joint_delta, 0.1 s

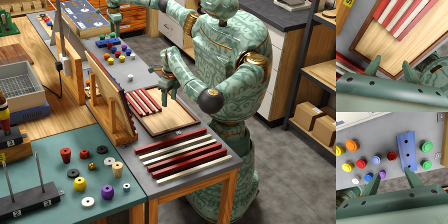R joints 121 97 -99 80 130 -125 28, 351 -663 96, -1 1 -100, -1 -100 -1, 67. L joints 99 27 -80 120 135 -123 74, 399 73 96, 0 0 -100, -88 -48 0, 60. Torso joints 247. Base. Camera 1143 1408 1101, -40 -72 -57, -88 47 3

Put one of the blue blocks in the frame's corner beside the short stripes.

R487467477371460566369500 L518592503549531503555500 T502 B500500500
